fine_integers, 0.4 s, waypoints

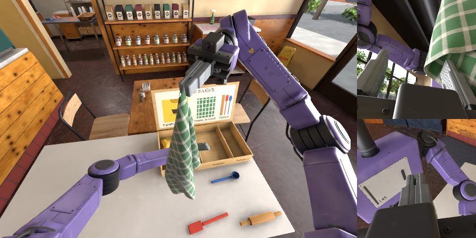R 363 -18 650, -78 58 -25, 59 80 0, 3. L 395 -70 347, -46 -37 81, -62 78 0, 80. Base. Head 0 46. Camera 131 0 798, 70 0 -72, 0 -100 0
36294,-1792,64965,-5742,-17517,-4531,275,39486,-6953,34745,2121,-6072,6474,7952,0,0,0,-5,7994

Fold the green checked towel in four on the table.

36290,-1792,64971,-5738,-17515,-4527,504,39458,-6940,34765,2121,-6073,6473,7952,12,-1,4,3,7994
